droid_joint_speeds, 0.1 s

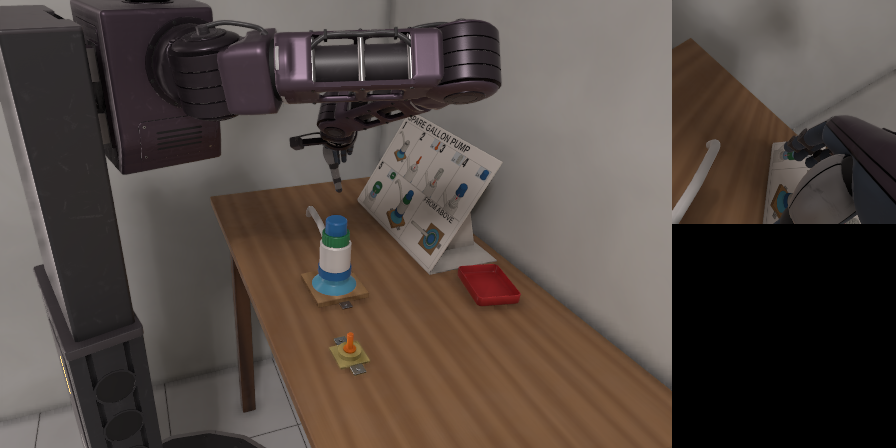R joints 100 40 -127 139 17 -43 70, 378 -12 239, 22 7 -97, 47 87 17, 81, tips 13 -10 103, 18 89 104, 3 90 105, -11 90 102, -24 88 86. Torso joints 782. Base. Camera -197 -796 637, 53 71 -47, 81 -58 3

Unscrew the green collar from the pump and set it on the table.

[-0.21, 0.17, -0.01, 0.04, 0.31, -0.31, 0.35, 0.00, 0.000, 0.000, 0.000, 0.000, 0.000, 0.000, 0.000, 0.000, 0.000, 0.000, 0.000, 0.000, 0.000, 0.000, 0.000, 0.000, 0.000, 0.000, 0.00]
